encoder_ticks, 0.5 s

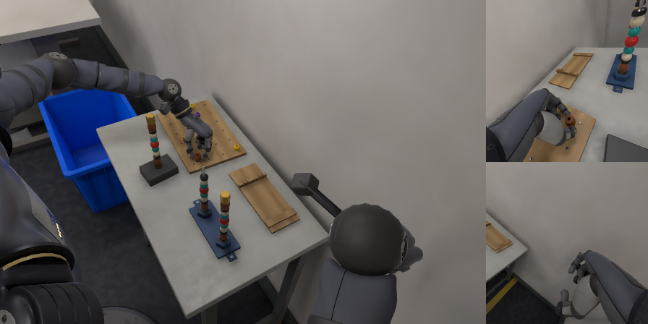R joints 132 82 -106 113 -94 79 -148, 478 -391 385, 0 0 -100, 100 0 0, 21, tips 16 22 106, 17 73 107, 6 44 74, -10 40 66, -22 39 59. L joints 66 46 -90 66 127 -49 -44, 572 226 32, -28 -25 -93, -67 74 0, 10, tips 15 -29 125, 15 -65 126, 6 -44 74, -10 -40 66, -21 -39 60. Torso joints 726. Base. Camera 143 -465 895, 45 50 -74, 78 -62 6
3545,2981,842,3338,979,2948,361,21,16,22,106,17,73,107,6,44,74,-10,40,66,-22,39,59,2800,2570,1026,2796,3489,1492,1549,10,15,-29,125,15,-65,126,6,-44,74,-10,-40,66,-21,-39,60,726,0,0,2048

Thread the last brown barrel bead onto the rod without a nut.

3546,2982,842,3339,979,2948,361,21,16,23,106,17,73,107,6,44,73,-10,40,65,-21,39,59,2820,2586,1025,2824,3477,1485,1577,0,15,-39,122,16,-56,123,6,-44,70,-10,-40,62,-21,-39,57,726,0,0,2048
